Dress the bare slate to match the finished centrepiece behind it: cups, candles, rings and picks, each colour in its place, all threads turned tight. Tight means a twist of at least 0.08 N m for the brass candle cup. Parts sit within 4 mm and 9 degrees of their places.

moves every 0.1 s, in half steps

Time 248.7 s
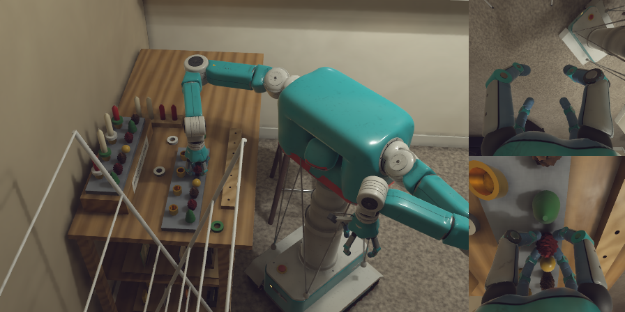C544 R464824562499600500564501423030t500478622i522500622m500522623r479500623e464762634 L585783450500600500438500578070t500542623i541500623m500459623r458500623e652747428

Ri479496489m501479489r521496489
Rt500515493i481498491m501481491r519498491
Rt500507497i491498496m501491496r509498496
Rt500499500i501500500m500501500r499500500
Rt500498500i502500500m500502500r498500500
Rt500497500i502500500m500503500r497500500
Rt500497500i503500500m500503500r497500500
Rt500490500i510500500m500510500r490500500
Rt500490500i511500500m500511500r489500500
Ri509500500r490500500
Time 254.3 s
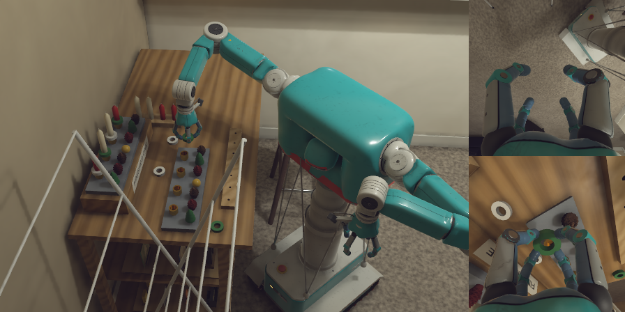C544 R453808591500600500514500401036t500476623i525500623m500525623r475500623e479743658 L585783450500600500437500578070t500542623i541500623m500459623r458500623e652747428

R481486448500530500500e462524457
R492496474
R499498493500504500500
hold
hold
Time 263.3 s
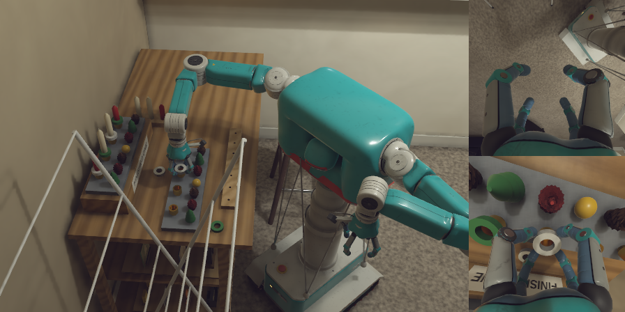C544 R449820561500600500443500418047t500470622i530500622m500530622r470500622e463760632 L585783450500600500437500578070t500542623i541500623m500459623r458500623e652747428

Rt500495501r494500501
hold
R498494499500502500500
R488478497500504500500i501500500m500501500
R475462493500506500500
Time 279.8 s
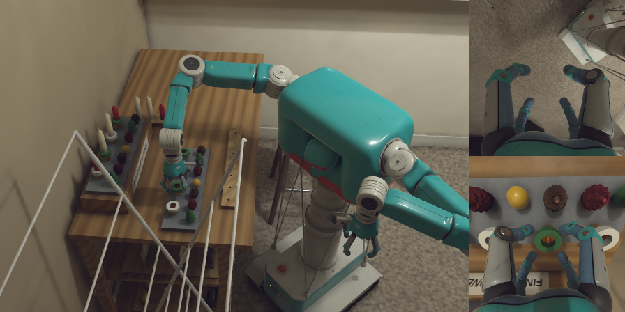C544 R447816540500600500423500436056t500466623i535500623m500535623r466500623e461744608 L585783450500600500438500578070t500542623i541500623m500459623r458500623e652747428

R475430557e510464552
R467430579
R461438592
R456450599
R455456602
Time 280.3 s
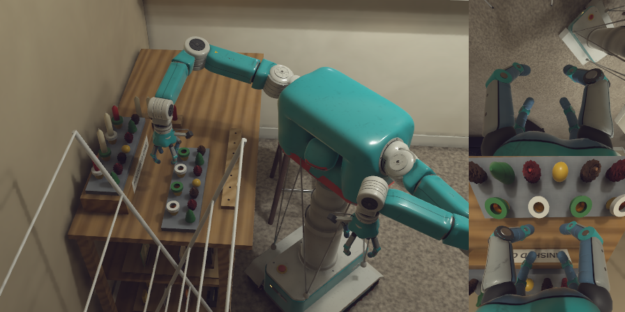C544 R437800560500600500423500436056t500466623i535500623m500535623r466500623e465737627 L585783450500600500437500578070t500542623i541500623m500459623r458500623e652747428

R453462606
R453468606
R453472606
R452476608e525490546
R452478608
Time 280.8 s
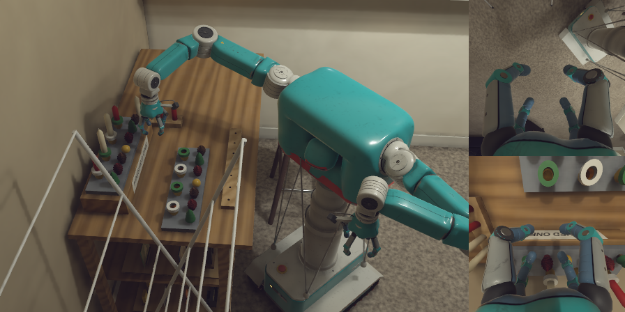C544 R424792589500600500423500436056t500466623i535500623m500535623r466500623e472735644 L585783450500600500437500578070t500542623i541500623m500459623r458500623e652747428

R452480608
R452484608
R451486610
R451490610
R450494609
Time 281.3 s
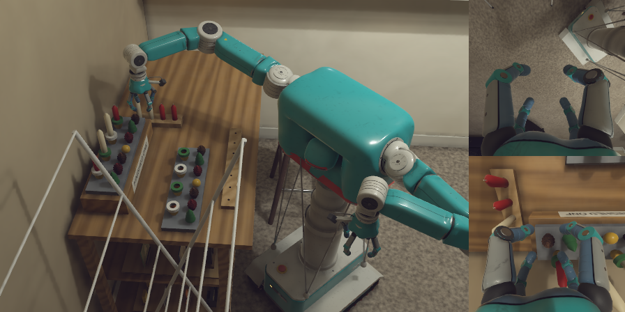C544 R410788619500600500423500436056t500466623i535500623m500535623r466500623e475736650 L585783450500600500438500578070t500542623i541500623m500459623r458500623e652747428

R451500605
R453508602
R462516586
R474522559
R485518533
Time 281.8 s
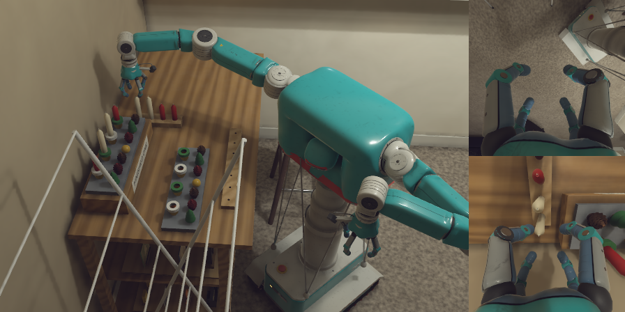C544 R399792643501600500423500436056t500466623i535500623m500535623r466500623e471741645 L585783450500600500437500578070t500542623i541500623m500459623r458500623e652747428

R494508513
hold
R502498501
hold
hold
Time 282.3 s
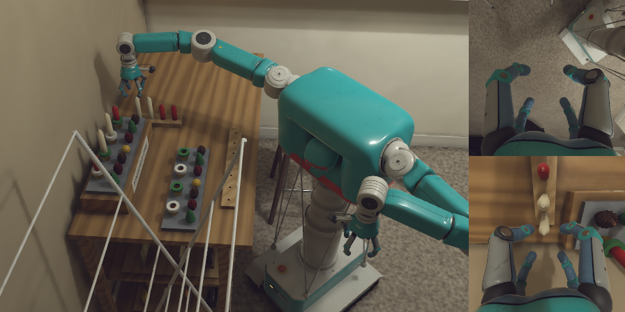C544 R398793645500600500423500436056t500466623i535500623m500535623r466500623e470742645 L585783450500600500437500578070t500542623i541500623m500459623r458500623e652747428

hold
R503516503t500504501i495500500m500495500r503500501
R506534507m500494500r504500501e507500510
R506548507t500505500i495500500r504500500e505504509
R503550503t500502500i498500500m500498500e501516507
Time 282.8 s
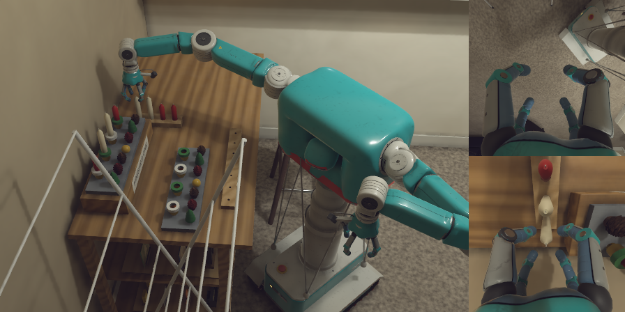C544 R399801646500600500423500436046t500470623i530500623m500530623r469500623e471742646 L585783450500600500438500578070t500542623i541500623m500459623r458500623e652747428

R502554501t500506498i493500498m500493498r507500498e498520504
R500554500t500502500i498500500m500498500r503500500
R500544500t500504499i495500499m500494499r505500499
R500532500t500499501i501500501m500501501r500500501
R502516501
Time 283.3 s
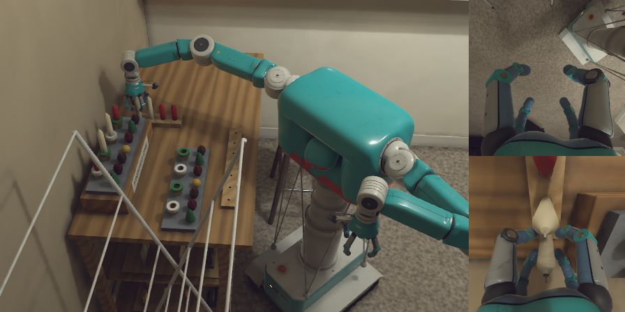C544 R399814646500600500423501436039t500473623i526500623m500526623r473500623e470747646 L585783450500600500438500578070t500542623i541500623m500459623r458500623e652747428

hold
Ri501500500
Rm500501500
Rt500505500i495500500m500495500r504500500
Rt500513500i488500500m500487500r512500500
Ri488500500r512500500
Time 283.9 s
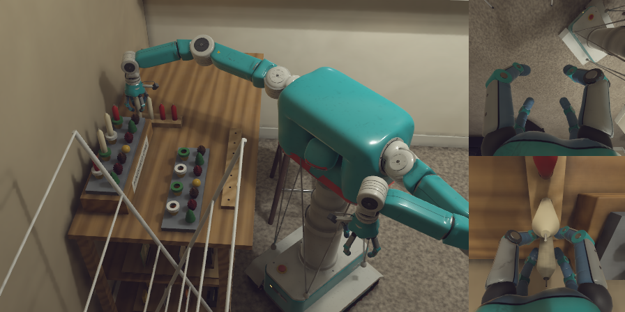C544 R399814646500600500423500436027t500480624i521500624m500521624r478500624e470748647 L585783450500600500437500578070t500542623i541500623m500459623r458500623e652747428

Rt500504498i495500498m500494498r506500498
R500498500t500510496i486500494m500486494r514500494
Rt500503499i497500499m500496499r503500499
Rt500508498i491500497m500489496r510500497
Rt500513494i483500492m500481490r518500491
